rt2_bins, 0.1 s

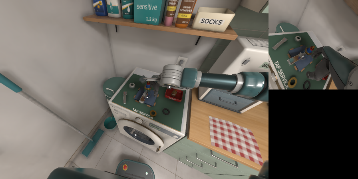R 510 -32 193, 1 -1 -100, 97 24 1, 59, tips 15 10 124, 23 84 125, 7 84 125, -10 40 66, -22 39 60. Base. Head 12 48. Camera 130 12 603, 65 14 -75, 20 -98 0

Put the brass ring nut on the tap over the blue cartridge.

0 120 125 113 128 128 133 98 128 128 128 128 128 128 128 128 128 128 128 128 128 128 128 128 128 128 128 128
